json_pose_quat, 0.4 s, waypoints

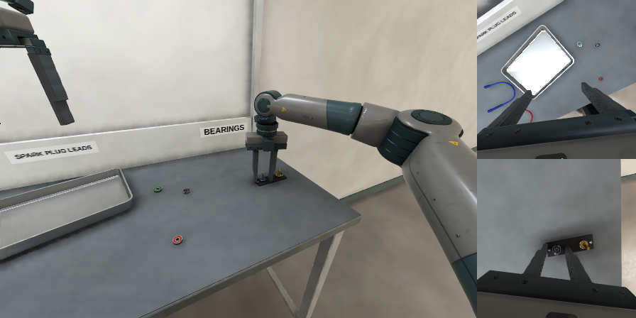R 674 -138 22, 0 0 -100, 0 -100 0, 45. L 515 374 284, 0 0 -100, 0 -100 0, 128. Base. Camera 146 -6 368, 89 -7 -45, -8 -100 0
{"right": {"position": [0.674, -0.138, 0.022], "rotation": [0.002, -1.000, 0.000, 0.000], "gripper": 0.045}, "left": {"position": [0.515, 0.374, 0.284], "rotation": [0.001, 1.000, 0.000, -0.001], "gripper": 0.128}, "base": [0.000, 0.000, 0.000]}

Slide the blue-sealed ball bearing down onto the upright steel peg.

{"right": {"position": [0.674, -0.138, 0.091], "rotation": [0.003, -1.000, 0.000, 0.000]}, "left": {"rotation": [0.000, 1.000, 0.000, 0.000]}}
